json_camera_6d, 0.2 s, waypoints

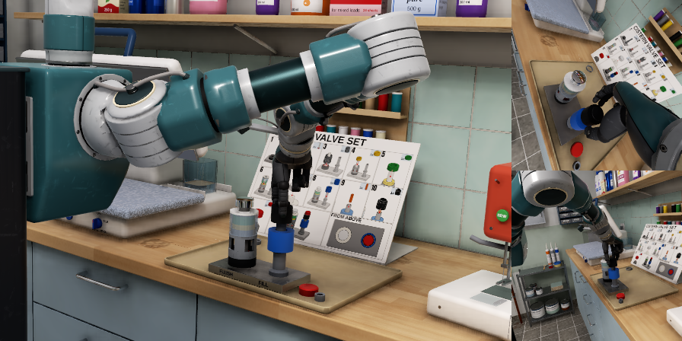R 51 70 1381, -4 98 18, -4 -18 98, 52, tips 15 13 125, 24 80 125, 6 80 125, -10 41 66, -21 40 59. Base. Camera 469, 4 -98 -17
{"arm": {"position": [0.051, 0.070, 1.381], "rotation": [-0.999, -0.032, -0.042, -0.035, -0.180, 0.983], "gripper": 0.052, "thumb": [0.015, 0.013, 0.125], "index": [0.024, 0.080, 0.125], "middle": [0.006, 0.080, 0.125], "ring": [-0.010, 0.041, 0.066], "little": [-0.021, 0.040, 0.059]}, "base": [0.000, 0.000, 0.000]}

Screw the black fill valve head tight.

{"arm": {"position": [0.051, 0.069, 1.381], "rotation": [-0.999, -0.040, -0.008, -0.001, -0.179, 0.984], "gripper": 0.042, "thumb": [0.015, 0.018, 0.125], "index": [0.024, 0.075, 0.125], "middle": [0.006, 0.075, 0.125], "ring": [-0.010, 0.041, 0.065], "little": [-0.022, 0.039, 0.059]}, "base": [0.000, 0.000, 0.000]}
